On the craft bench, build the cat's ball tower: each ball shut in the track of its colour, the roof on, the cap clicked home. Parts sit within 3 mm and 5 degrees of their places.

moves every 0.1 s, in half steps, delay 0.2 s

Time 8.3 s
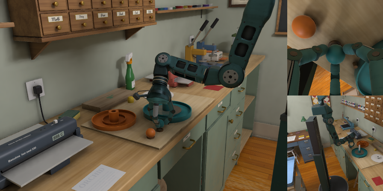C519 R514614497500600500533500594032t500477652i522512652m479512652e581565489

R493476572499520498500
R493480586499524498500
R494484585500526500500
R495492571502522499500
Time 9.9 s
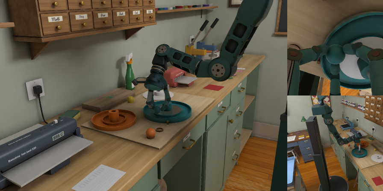C519 R512611523500600500558500582032t500477652i522512652m479512652e575562499

R500514500t500507497i491494496m509495496
R500508500t500502499i497498499m503498499
R500504500t500499500i501500500m499500500
Rt500499500i501501500m499501500
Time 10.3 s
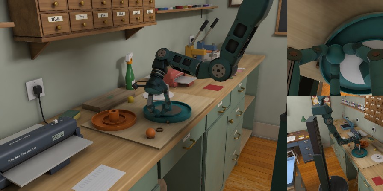C519 R512615522500600500558500582033t500476652i522513652m478513652e575562499

Rt500498500i501501500m499501500
Ri501501500m499501500
hold
R500500500t500498500
R500496500t500495500i503502500m496502500
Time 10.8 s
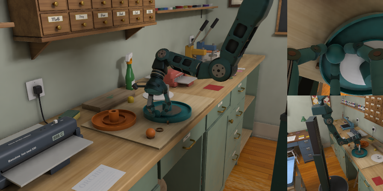C519 R512615522500600500558500582037t500474652i524514652m477514652e575562499

R500484500t500489500i508505500m491505500
R496470500500502500500t500489500i509505500m491505500
R487460499500510500500
R471460499500518500500
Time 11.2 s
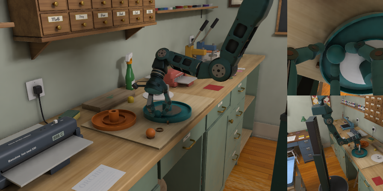C519 R512614522500600500558500582047t500468652i527516652m473516652e575562499

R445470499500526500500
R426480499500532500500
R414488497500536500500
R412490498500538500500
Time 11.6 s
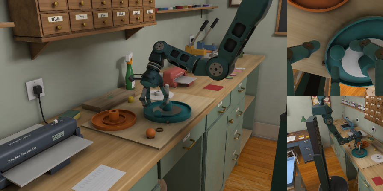C519 R505606522500600500567500574061t500461652i533519652m467519652e571560500

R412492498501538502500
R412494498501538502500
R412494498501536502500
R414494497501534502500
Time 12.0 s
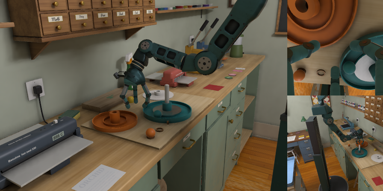C519 R487604522501600500584500554061t500461652i533519652m467519652e560555502

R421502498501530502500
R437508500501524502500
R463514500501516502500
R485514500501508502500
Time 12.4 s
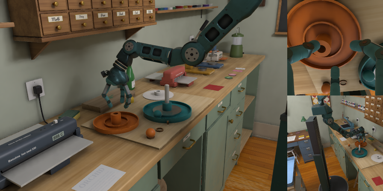C519 R469604521501600500595500531061t500461652i533519652m467519652e547545503

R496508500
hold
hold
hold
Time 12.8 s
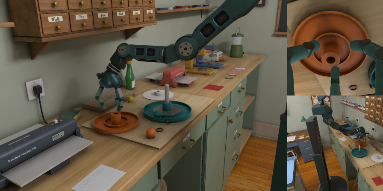C519 R464606521500600500597500524061t500461652i533519652m467519652e543541503

R504502494
R507502486
R511504476
R515508468
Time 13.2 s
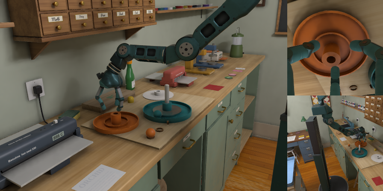C519 R464606521500600500597500524061t500461652i533519652m467519652e543542502

R513512473
R507518482
R504524494
R502532499t500502500i498499500m502499500
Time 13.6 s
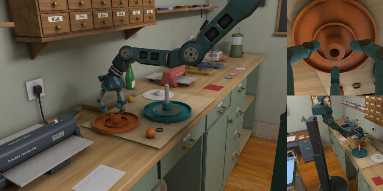C519 R467608515500600500597500524061t500461652i533519652m467519652e546546499

R500526500t500508500i493496500m507496500
R500516500500502500500t500511500i490494500m510494500
R500508500t500511500i490494500m510494500
Rt500502499i497498499m503498499
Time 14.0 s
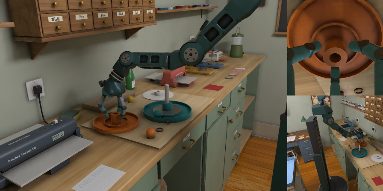C519 R467613515500600500597500524052t500466652i530517652m470517652e546546499

Rt500509497i489493495m512493495
Rt500517493i480488489m521488489
R500498500t500521491i476486487m525485486
R500488500t500519492
R503474501m524486487
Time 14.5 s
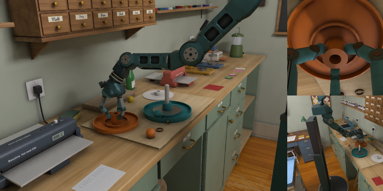C519 R467614515500600500597500523037t500473651i523513651m477513651e546546499

R507450501500502500500
R513430505500504500500
R528416514500506500500
R543414521499506498500
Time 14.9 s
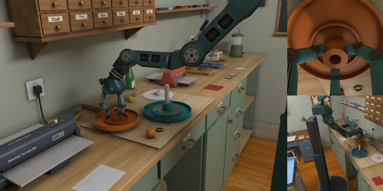C519 R468609515500600500597500523036t500473651i522513651m477513651e548547498

R557418526499508498500
R564422529500508500500
R572430533500508500500
R575436534499508498500
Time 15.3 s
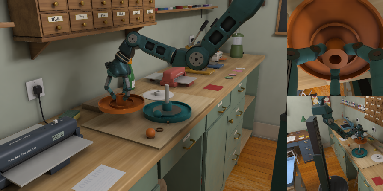C519 R476592519500600500598500518036t500473651i522513651m477513651e553551499

R580444536498508496500
R584452541501508497500
R589466543501508497500
R589476543499508498500
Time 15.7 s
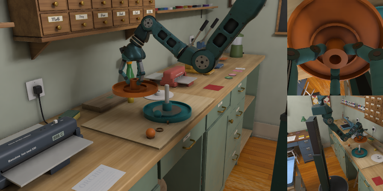C519 R491578526499600500599501512036t500473651i522513651m477513651e560554502

R592490544499506498500
R589500543499506498500
R578510537499506498500
R562514528
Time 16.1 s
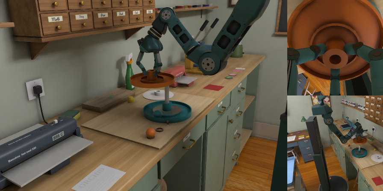C519 R513573535500600500600500506036t500473651i522513651m477513651e571559506

R538516519500502500500
R519514509500502500500
R508510503
hold
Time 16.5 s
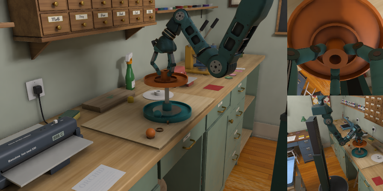C519 R524575540499600500600501504036t500473651i522513651m477513651e577561506

hold
hold
R497506499
R497514499
R500520500
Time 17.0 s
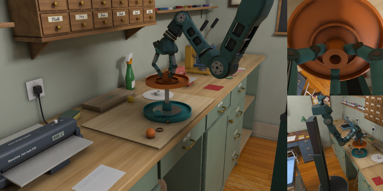C519 R525576541500600500600500503036t500473651i522513651m477513651e578561505

R500522500
R500532500
R500542500
R500554500
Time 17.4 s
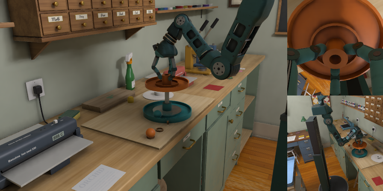C519 R524580541500600500600500503036t500473651i522513651m477513651e579562503

R500560500
R500560500
R502556499
R501540497
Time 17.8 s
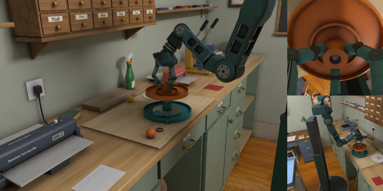C519 R524593541500600500600500503036t500474651i522513651m477513651e584564499

R500524500t500514494i483490492m518489491
R500512500t500505498i494497498m507496498
R500506500t500499500i501500500m499500500
R500502500t500499500
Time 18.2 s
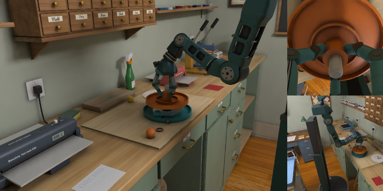C519 R524600541500600500600500503036t500473651i522513651m477513651e585565497

Rt500498500i501501500m499501500
Rt500498500i501501500m498501500
Rt500495500i504502500m496502500
Ri505503500m495503500
Rt500496501i505503501
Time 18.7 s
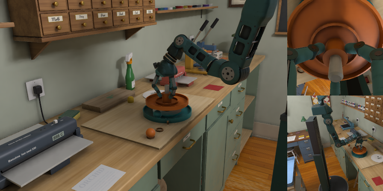C519 R524601541500600500600500503043t500470652i525514651m474515652e585565497

R499496498t500497501i504502501m497502501
R499484498
R500466500
R501442502
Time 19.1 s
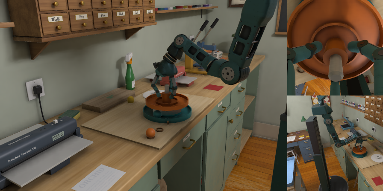C519 R524601541500600500600500503054t500465652i530517652m469518652e585565497

R499428498499498498500
R496432491499494498500
R492448475500492500500
R483470449500492500500
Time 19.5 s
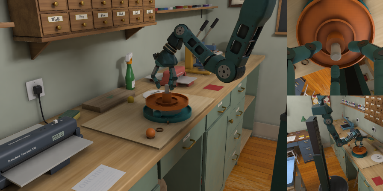C519 R524588540500600500600500504055t500464653i531518652m469518653e583564500

R475488424500490500500
R469506405500486500500
R467520397500484500500
R467532397499484498500
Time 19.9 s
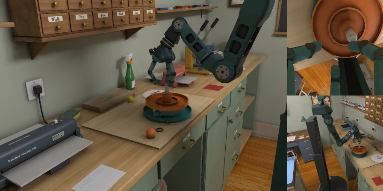C519 R520583529500600501599500511055t500464653i531518652m469518653e580563498

R466540397498484501500
R467546401498484501500
R469550405498484501500
R469556407498484501500
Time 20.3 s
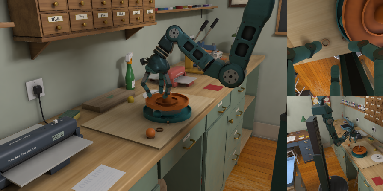C519 R513590507500600501597499523055t500464653i531518652m469518653e582565489

R472558412501486502500
R477556425501488502500
R483548444498490501500
R489536468
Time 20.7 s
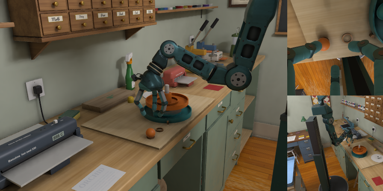C519 R507602488501600501594499533055t500464653i531518652m469518653e584566484

R494524485498498501500
hold
hold
hold
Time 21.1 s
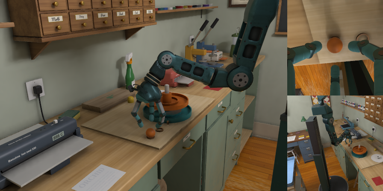C519 R504609481501600500593499537055t500464653i531518652m469518653e584566482

R502508499
R502518499
R500532500
R498538501t500503500i498499500m503498500
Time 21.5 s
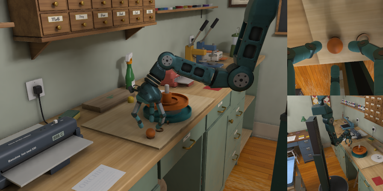C519 R505610481501600500593499537055t500464653i531518652m469518653e585566482

R500532500t500509500i493496500m508496500
R500520500t500512500i490494500m511494500
R500510500t500511500i490494500m510494500
Rt500503499i496498499m505497498
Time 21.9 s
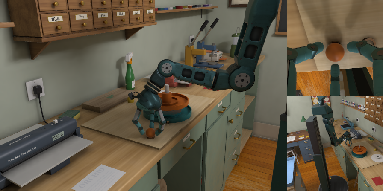C519 R505616481501600500593499537045t500470653i527516652m473515653e586567482

Rt500506497i493496496m509495495
Rt500510495i488493494m514492493
R500498500t500507497i492496496m509495496
R500488500i493496497
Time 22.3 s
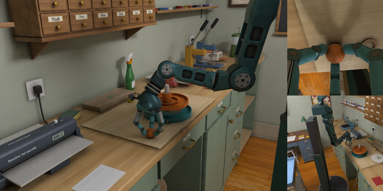C519 R505617481500600500593500537032t500476652i521512651m479512652e586567482

R501476502
R500464515t500506498
R501456534
R501450560
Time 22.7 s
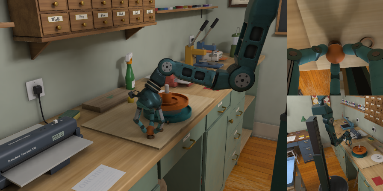C519 R505614482500600500593500537032t500476652i521512651m479512652e586567482

R503446579
R504448592500502500500
R503454596
R504462598
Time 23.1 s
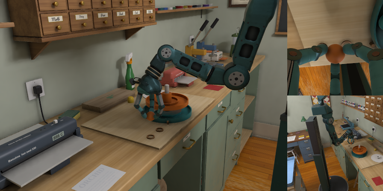C519 R505603495500600500593500537032t500476652i521512651m479512652e583566485

R503468601
R504478602502502499500
R503486601
R504496587
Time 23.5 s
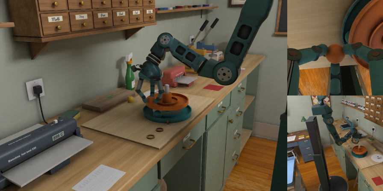C519 R506596516500600500593500536032t500476652i521512651m479512652e577564493

R503504570
R503510542500502500500
R500512522
R500510506
